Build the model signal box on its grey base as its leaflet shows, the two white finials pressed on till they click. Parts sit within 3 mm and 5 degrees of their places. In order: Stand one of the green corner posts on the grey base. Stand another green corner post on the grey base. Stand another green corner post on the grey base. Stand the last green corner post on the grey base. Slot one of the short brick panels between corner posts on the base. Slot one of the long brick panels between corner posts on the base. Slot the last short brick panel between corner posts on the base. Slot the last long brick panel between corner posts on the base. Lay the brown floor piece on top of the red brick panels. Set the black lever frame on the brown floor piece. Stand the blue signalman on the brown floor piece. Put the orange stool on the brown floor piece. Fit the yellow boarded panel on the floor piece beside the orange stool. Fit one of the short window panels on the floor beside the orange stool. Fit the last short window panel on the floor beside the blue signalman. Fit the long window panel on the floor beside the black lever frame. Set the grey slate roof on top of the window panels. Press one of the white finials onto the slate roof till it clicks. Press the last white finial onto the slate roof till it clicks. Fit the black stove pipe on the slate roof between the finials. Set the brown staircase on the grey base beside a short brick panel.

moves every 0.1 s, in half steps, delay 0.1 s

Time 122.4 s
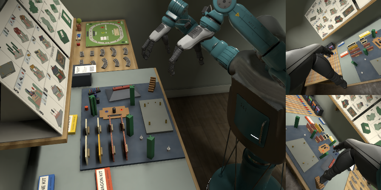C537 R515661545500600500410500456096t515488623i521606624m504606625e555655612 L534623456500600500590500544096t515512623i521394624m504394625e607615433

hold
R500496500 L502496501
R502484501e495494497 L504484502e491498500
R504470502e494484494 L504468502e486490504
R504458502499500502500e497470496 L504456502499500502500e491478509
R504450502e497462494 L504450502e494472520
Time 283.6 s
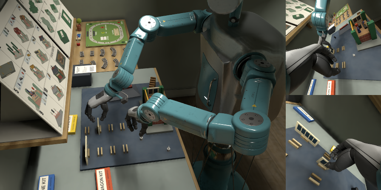C537 R449708489493600499401493485021t515529624i521564626m504565626e504635556 L493688449496600504562505422025t515473624i521433626m504433626e567632387

hold
R499510502500502500500e500518504
R501532503e501540503
R502540501499502497500t500506500i500494500m500494500e502544501
R500526500e502530501
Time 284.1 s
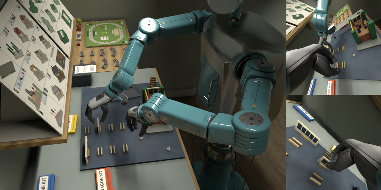C537 R449712489493600499401493485020t515529625i521564626m504565626e505641556 L493688449496600504562505422025t515473624i521433626m504433626e567632387

R500510500i500494500m500494500e501516503
Rt500505500i500493500m500494500
Rt500505500i500494500m500494500
Rt500505500i500493500m500494500
Rt500502499i500496499m500497499
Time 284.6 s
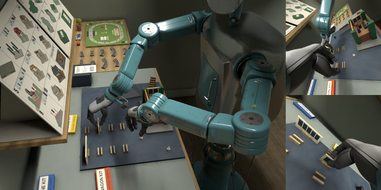C537 R449714489494600499401494486003t515536625i521555626m504555626e505643557 L493688449496600504562505422025t515473624i521433626m504433626e567632387

Rt500507497i499495497
R500502500t501513495i499491496m500497497
Rt502518493i499491495m500496497
R501488498t502516494
R503464499i499490496m500495498
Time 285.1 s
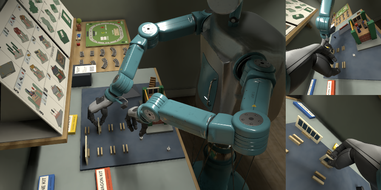C537 R449715489494600499401494486001t515538624i521553626m504554625e505643557 L493688449496600504562505422025t515473624i521433626m504433626e567632387

R512444502499492502500i499489496
R529434504500480500500
R544438507500470500500
R553446507500462500500
R555456507500460500500
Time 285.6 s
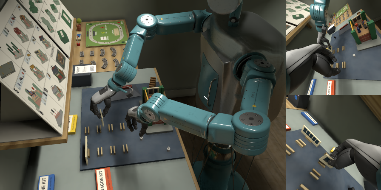C537 R456700490493600497405493470001t515538624i522553626m504554625e502633568 L493688449496600504562505422025t515473624i521433626m504433626e567632387

R557462508501462498500
R557466508501462498500
R557470508500460500500
R555472507500460500500
R555474507501460498500
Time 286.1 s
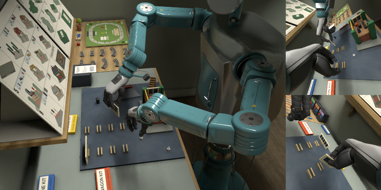C537 R471691492494600495422492438001t515538624i522553626m504554625e502627581 L493688449496600504562505422025t515473624i521433626m504433626e567632387

R556474505501462498500e506474535
R558476506499462497500e506478531
R557478508500460500500e507476529
R554480508500460500500e507482529
R555480507500462500500e507484522
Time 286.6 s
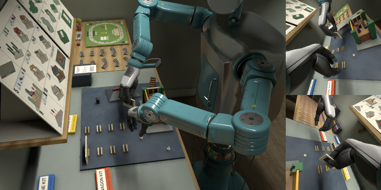C537 R486684493495600494449492414001t515538624i522553626m504554625e504621589 L493688449496600504562505422025t515473624i521433626m504433626e567632387

R555482507501462498500
R555484507501460498500
R555484507499460497500
R558486506500462500500
R557490508500462500500
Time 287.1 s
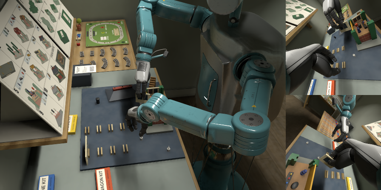C537 R500680495498600493478492403001t515538624i522553626m504554625e505619593 L493688449496600504562505422025t515473624i521433626m504433626e567632387

R555496507500462500500
R551502506501462498500
R541516504501470498500e496514498
R526528502500482500500
R512528502500492500500
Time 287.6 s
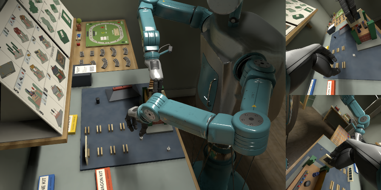C537 R514681497501600493512492401001t515538624i522553626m504554625e505622594 L493688449496600504562505422025t515473624i521433626m504433626e567632387

R504516502
hold
hold
R499504497498502499500t502514495i498488495
R498506495498504499500
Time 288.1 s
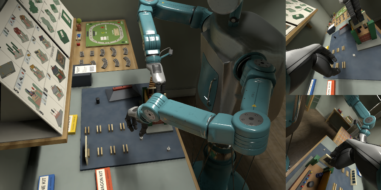C537 R515684497501600492514492401001t515538624i522553626m504554625e504623594 L493688449496600504562505422025t515473624i521433626m504433626e567632387

R497504496498504499500
hold
hold
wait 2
R502504501
R502508501499498502500
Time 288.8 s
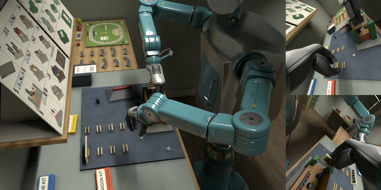C537 R515684496501600491512491401001t515538624i521553626m504554625e504624594 L493688449496600504562505422025t515473624i521433626m504433626e567632387

R502514501
R500514500
R500510500
hold
hold
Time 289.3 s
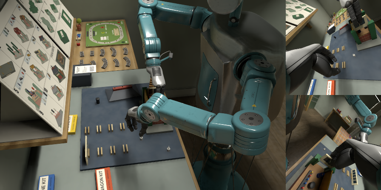C537 R515687496501600491513491401001t515538624i521553626m504554625e504626594 L493688449496600504562505422025t515473624i521433626m504433626e567632387

hold
hold
R500526500
R500550500500498500500
R502552501e496526491
R500538500e497516492
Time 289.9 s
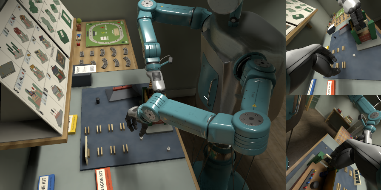C537 R515694496501600491514491401001t515538624i521553626m504554625e504629593 L493688449496600504562505422025t515473624i521433626m504433626e567632387

R500520500
hold
hold
R500502500
hold
hold
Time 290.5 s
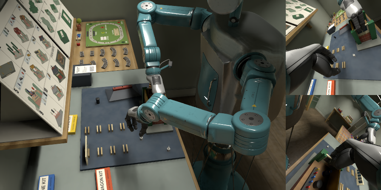C537 R515697496501600491514491401001t515538624i521553626m504554625e503631593 L493688449496600504562505422025t515473624i521433626m504433626e567632387

Rt501507498i500494498m500497499 L486494501500492500500t500497499i500503499m501502499
R500500500t501500500i500499500m500499500 L471490503500482500500t501492499i500506499m501503499
Rt500499500i500501500m500501500 L456496506500474500500t500497499i500503499m500502499
R500496500t500499500i500502500m500502500 L444506507500468500500t501493499i500505499m500502500
R500482500t500498500i500502500m500503500 L437514508502464501500t500503501i500497501m500500501e457490522
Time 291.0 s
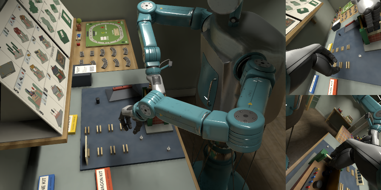C537 R515697496501600491514491401004t515536624i521554626m504555625e503631593 L486687450496600503572505431016t515468623i521438625m504436625e563631389

R499462502t500498500i500503500m500503500 L437518508502464501500i500497501
R497446510500502500500t500494500i500507500m500506500 L439518508501464503500m500499500
R493442521500504500500t500498500i500504499m500502500 L440520507499462502500
R484446548501512498500t500494500i500508499m500507500 L437522508499462502500
R474452575503518499500t500495500i500507500m500507500 L437524508500464500500
